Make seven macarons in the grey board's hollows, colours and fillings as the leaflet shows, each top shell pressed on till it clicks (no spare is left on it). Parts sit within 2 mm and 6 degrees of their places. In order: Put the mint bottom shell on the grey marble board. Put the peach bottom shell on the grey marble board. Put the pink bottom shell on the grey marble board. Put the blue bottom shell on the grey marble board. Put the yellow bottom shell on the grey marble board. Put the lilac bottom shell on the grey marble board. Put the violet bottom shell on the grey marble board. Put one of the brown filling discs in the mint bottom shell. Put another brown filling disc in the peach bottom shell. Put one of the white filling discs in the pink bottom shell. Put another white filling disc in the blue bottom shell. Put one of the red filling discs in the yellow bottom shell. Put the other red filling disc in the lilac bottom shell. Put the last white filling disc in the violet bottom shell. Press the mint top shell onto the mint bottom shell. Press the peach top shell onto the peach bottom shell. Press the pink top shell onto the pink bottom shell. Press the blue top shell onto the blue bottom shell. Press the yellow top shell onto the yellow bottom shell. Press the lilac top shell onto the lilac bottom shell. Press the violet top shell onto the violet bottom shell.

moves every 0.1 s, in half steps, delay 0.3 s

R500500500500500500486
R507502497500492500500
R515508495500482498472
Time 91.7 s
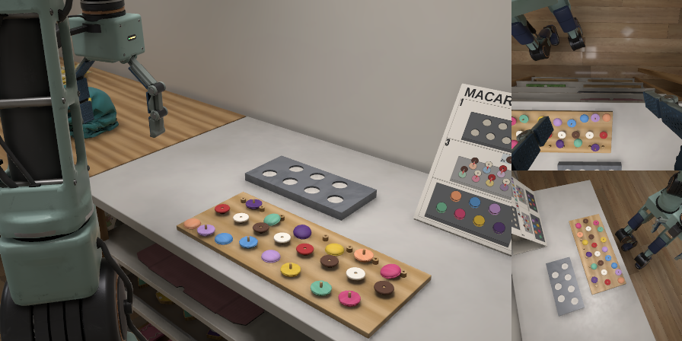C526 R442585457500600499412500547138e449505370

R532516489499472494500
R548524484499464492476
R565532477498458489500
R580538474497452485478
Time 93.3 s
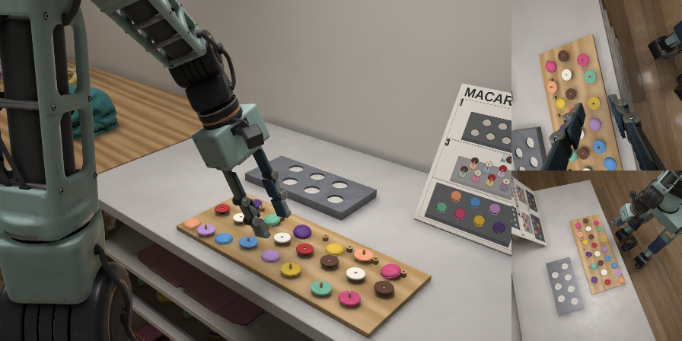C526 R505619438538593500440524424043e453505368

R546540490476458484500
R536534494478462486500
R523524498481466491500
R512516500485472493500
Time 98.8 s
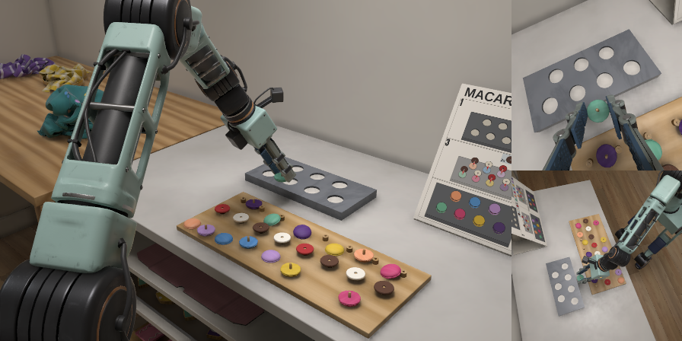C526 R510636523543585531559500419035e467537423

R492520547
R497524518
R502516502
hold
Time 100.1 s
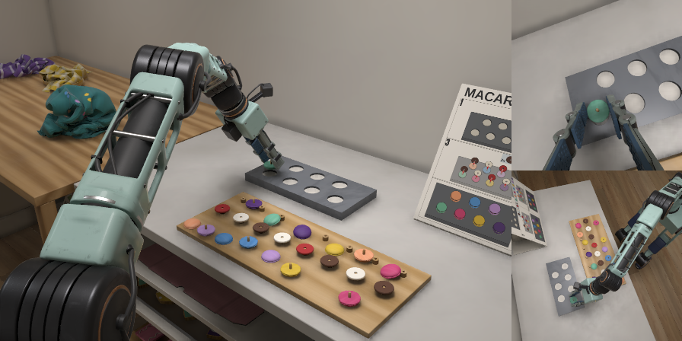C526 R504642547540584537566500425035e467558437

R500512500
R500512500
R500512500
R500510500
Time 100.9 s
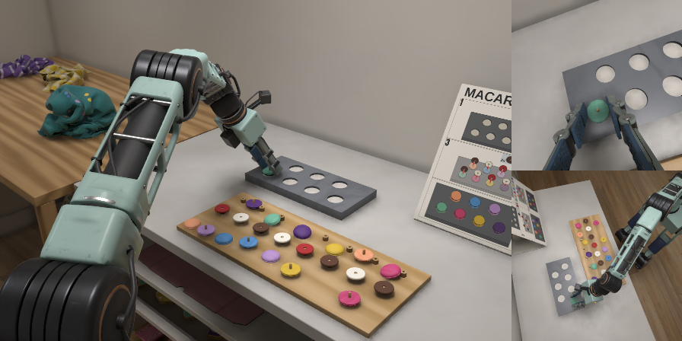C526 R504647547541584536566500425035e467560438

R500502500500500500500
hold
hold
hold
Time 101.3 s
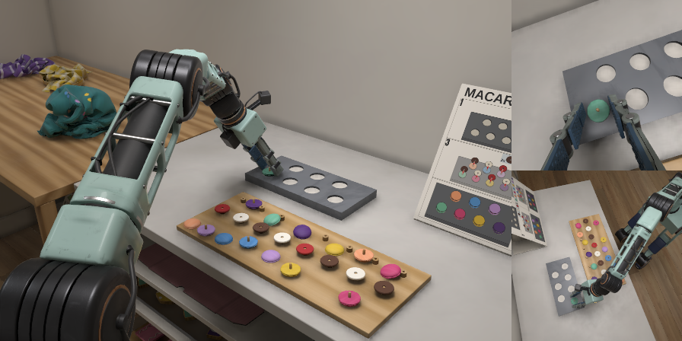C526 R503647547541584536567500426045e467560438

R503480496500502500500
R507458485500506500500
R523450451502512500500
R541460416500516500500
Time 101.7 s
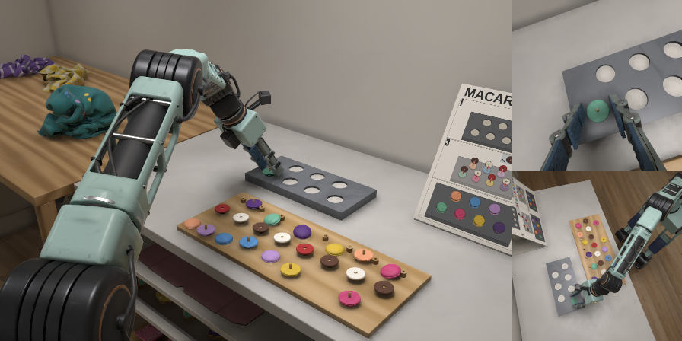C526 R504646547541584536567499426043e467560438

R554478392500520500500
R557492382500522502500
R558500376498524502500
R558500376498524500500
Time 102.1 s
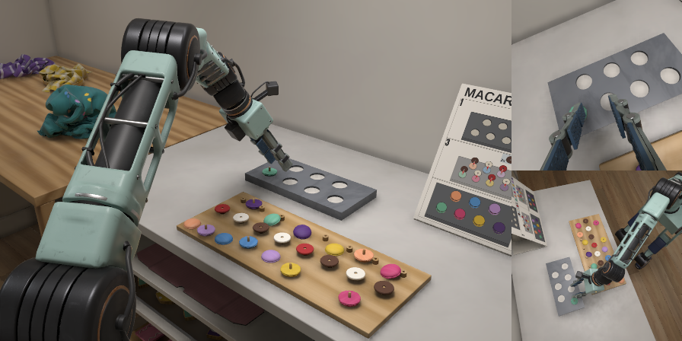C526 R510637534544584533559500419043e467548432

R558502378498522500500
R558500376498522502500e496458455
R561500375498524502500e497462457
R558500378498524500500
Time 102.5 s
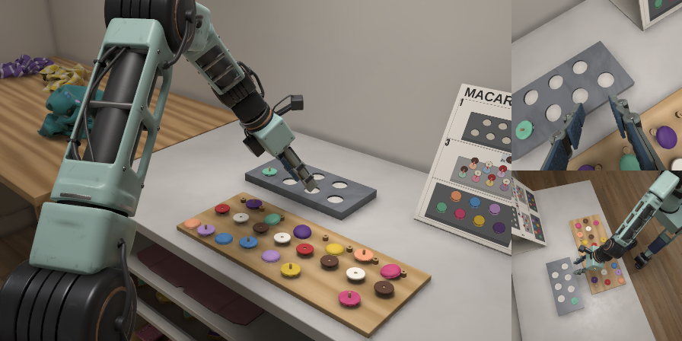C526 R523637507549583525545501411043e468532419

R560502381498524500500
R555502386498522500500
R546504402498518500500
R536510421498514500500
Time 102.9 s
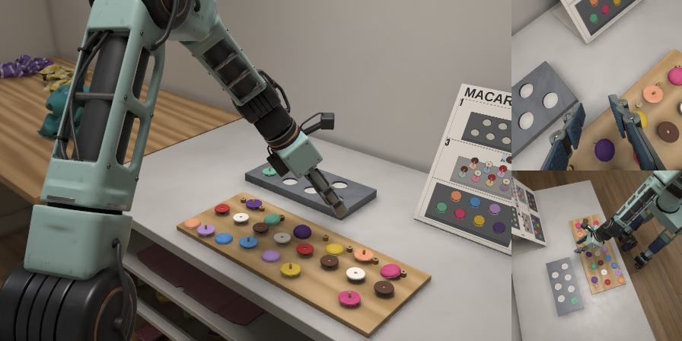C526 R536637480552584516529501404043e467523409

R525518452498510500500
R512522478
R503516494
hold
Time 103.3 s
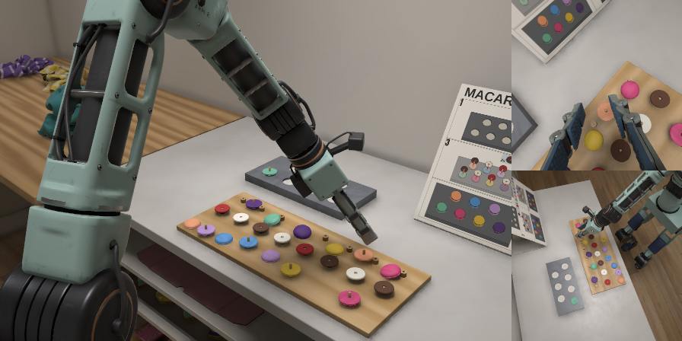C526 R545638460554584510517500401043e469519403

R498500500500502500500
hold
hold
R500512502
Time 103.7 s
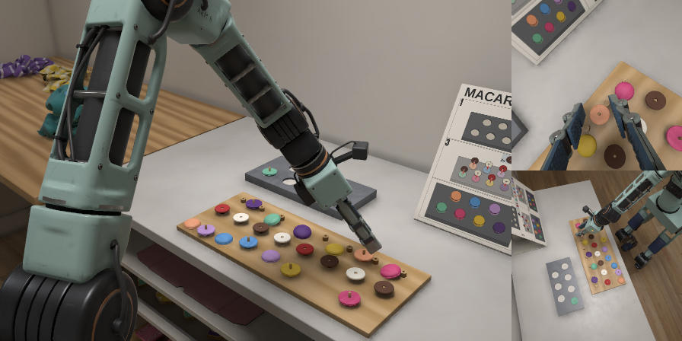C526 R546641459554584509516500401043e469520404

R498524502
R498528502
R498526502
R498518500
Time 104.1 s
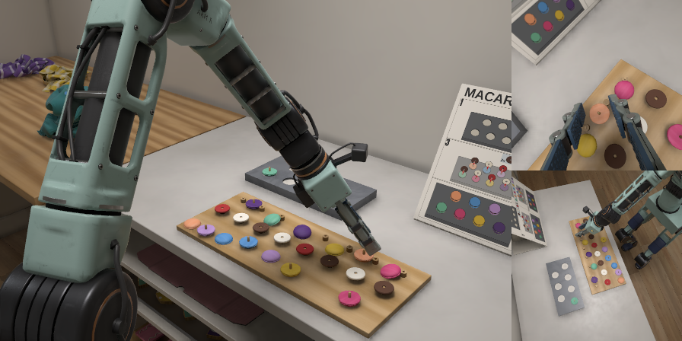C526 R546643459554584508515500401043e469521405

R500510500
hold
hold
R500500500500500500484
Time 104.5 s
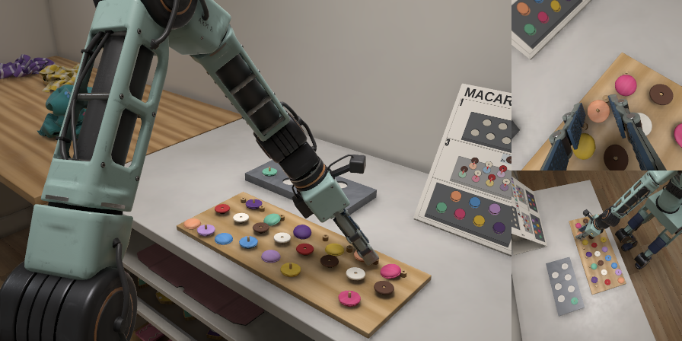C526 R546647459554584508515500401043e469523409

hold
hold
hold
hold
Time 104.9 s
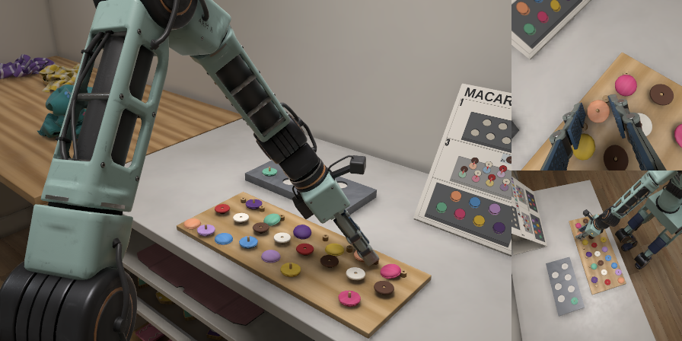C526 R546648459554584508515500401039e469524409

hold
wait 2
R499478504500496500500
R496454513500492500500
R485448548500482502500
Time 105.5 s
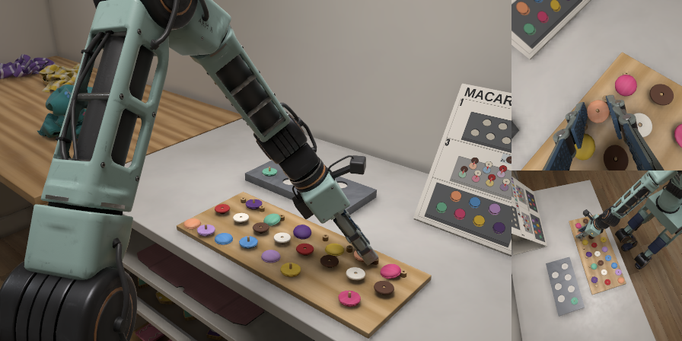C526 R546648459554584508515500401035e469524409

R476458589500474500500
R471476619500470500500
R467490630500468500500
R466498632500466500500
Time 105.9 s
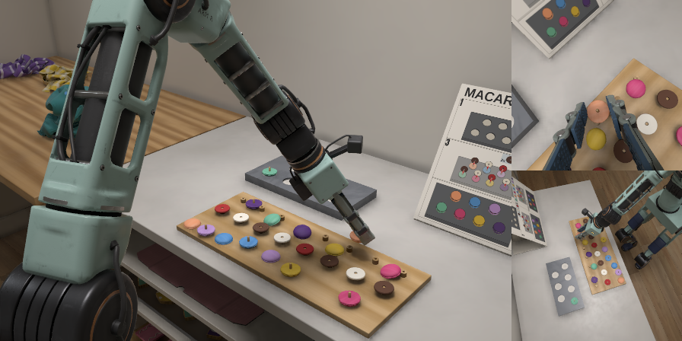C526 R543639467552584514525500403035e470520404

R464500634502464498500
R464500634502464498500
R466498634502466498500
R468498633502466500500
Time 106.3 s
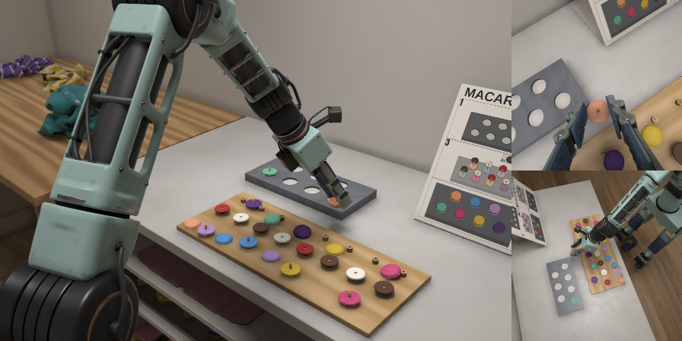C526 R536637495548584525547499412035e474526410

R466500634504464501500
R467502630504466499500
R467504628502468498500
R473512607502472498500
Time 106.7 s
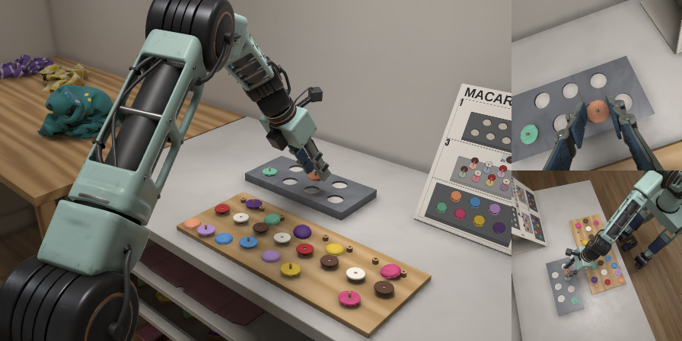C526 R528637523540585535568499427035e479538420

R481522584504476499500
R490528547504486499500
R495532517
R499520504
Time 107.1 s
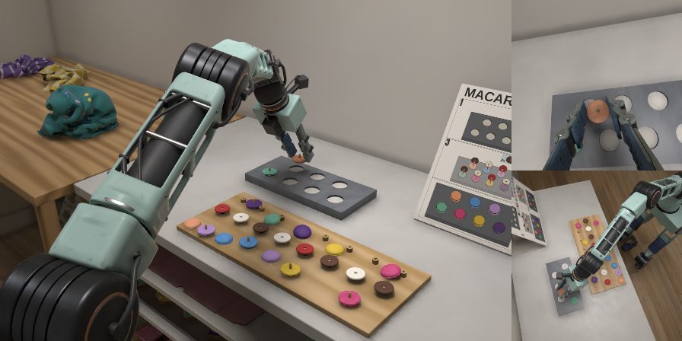C526 R521639548531585544583499444035e483558432

hold
hold
hold
R498502500
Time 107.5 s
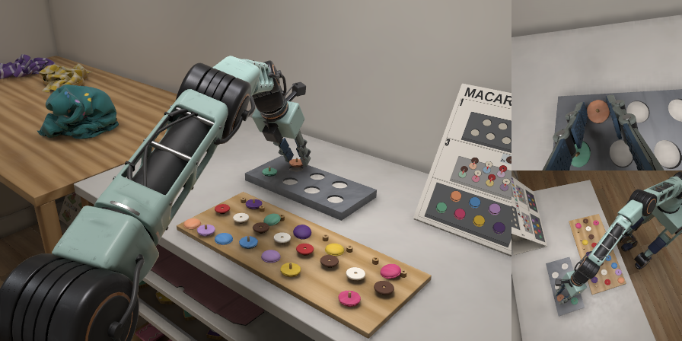C526 R521644552529584546585500447035e483566436

R498504500
R498506502
R498510500500498500500
R500512500
R502510500
R500508500
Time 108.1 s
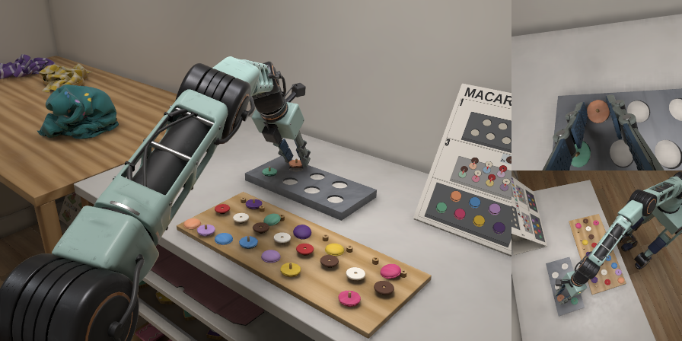C526 R520645552529584546585500447035e483567436

hold
R500502500
hold
hold
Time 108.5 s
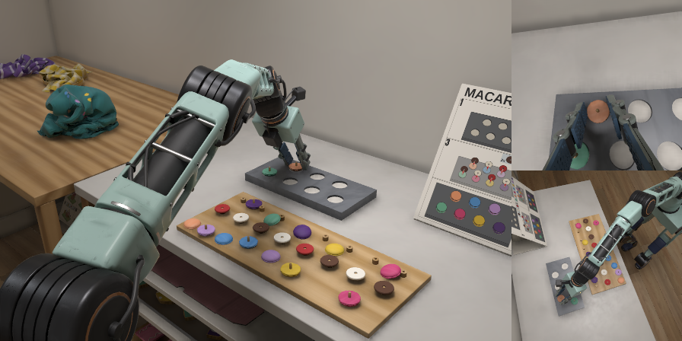C526 R520647552529584546585500448035e483567436

R500502500500500500510
R500502500500500500508
hold
hold
hold
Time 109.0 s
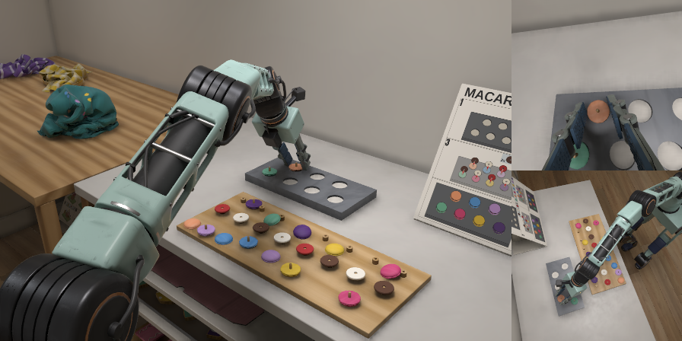C526 R520647552529584547585500448041e483567436

hold
R501480496500504500500
R500460486500508500500
R502450452500514500500
R507458412500522502500
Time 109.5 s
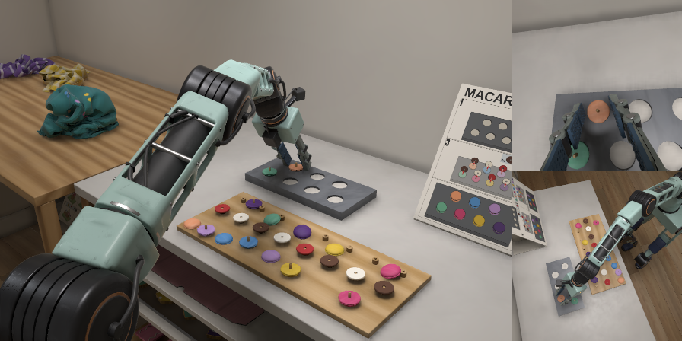C526 R520647552529584546585500447043e483567436

R513474382500526502500
R515492369498528500500
R516500365498530500500
R514500364498532502500
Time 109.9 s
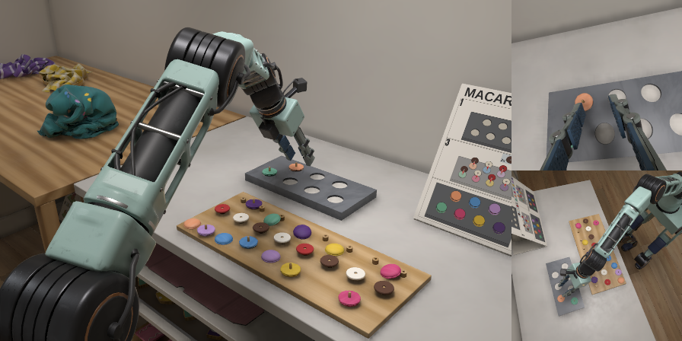C526 R522637539534584543578501437043e482552429

R514500364498530502500
R514502366498530502500e457446454
R514502366498530502500
R513502368498530500500
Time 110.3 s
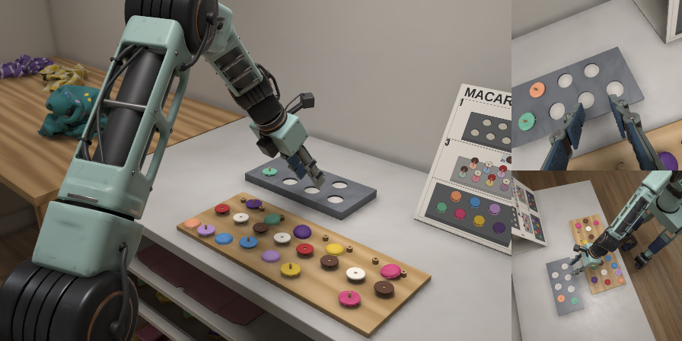C526 R525637510543583535562501422043e475531416

R515502369496530499500
R513502368496530501500
R516502367498532502500
R516502367498532500500
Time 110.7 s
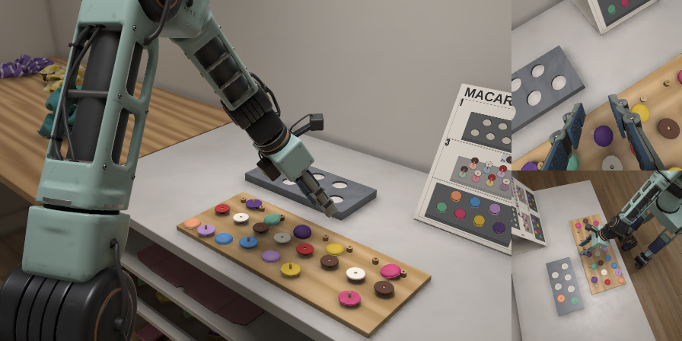C526 R528637480549583525544501410043e466520405

R515502371498530500500
R514502377498528500500
R513506395498524502500
R510510421498518502500
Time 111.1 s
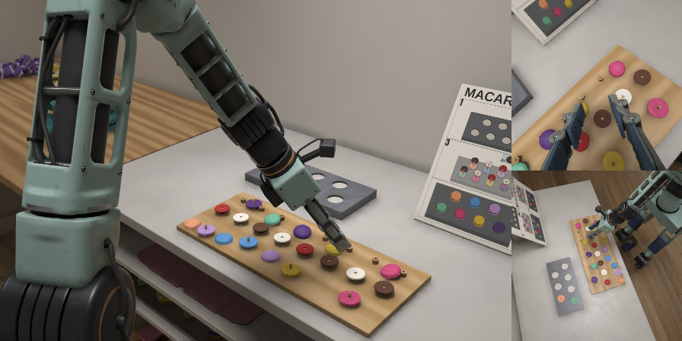C526 R532637451553584513522501403043e461514395

R507518448498514500500
R502522478
R501516494
hold
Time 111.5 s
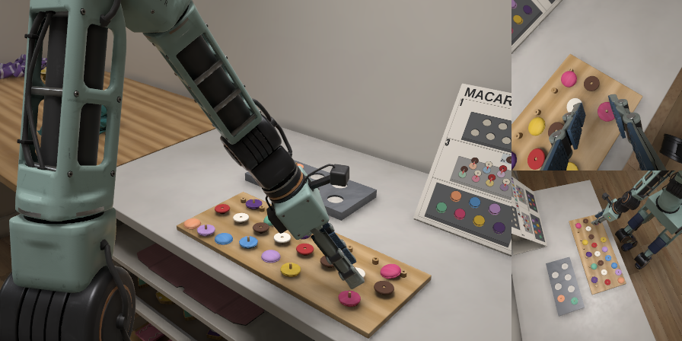C526 R534638430554584504506501400043e460510387

R500502500
hold
hold
R500510500
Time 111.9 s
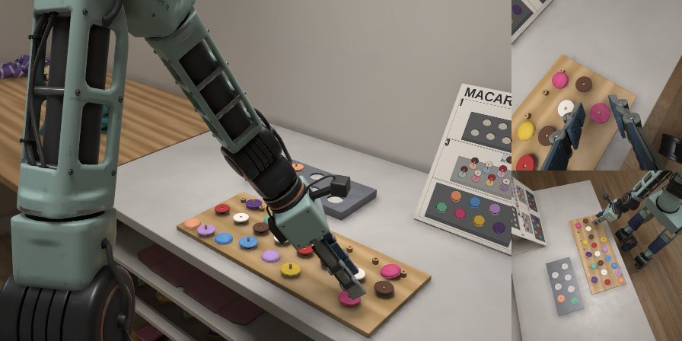C526 R534641429554584503505501400043e460511389

R498520500
R498526502
R500524500
R500518500
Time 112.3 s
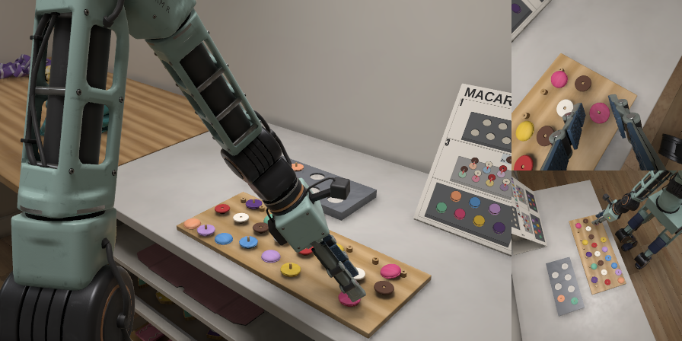C526 R534643429554584503505500400043e460511390

R500510500
hold
hold
R500500500500500500484
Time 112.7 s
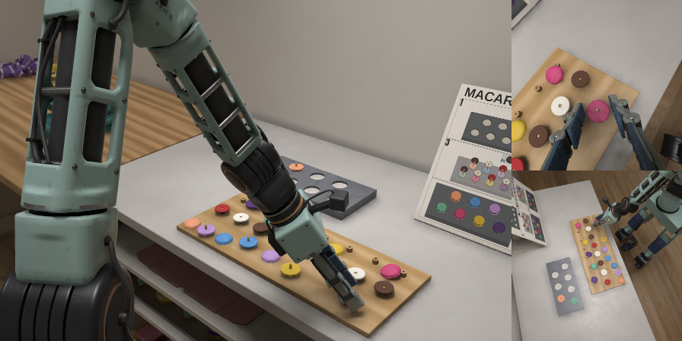C526 R534647429554584503505500400043e460514396

hold
hold
hold
hold
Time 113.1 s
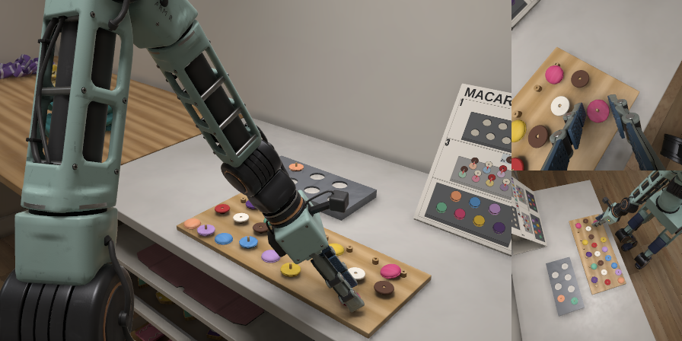C526 R534647429554584503505500400037e460514397

hold
R499478504
R498456514500496500500
R491450549500490500500
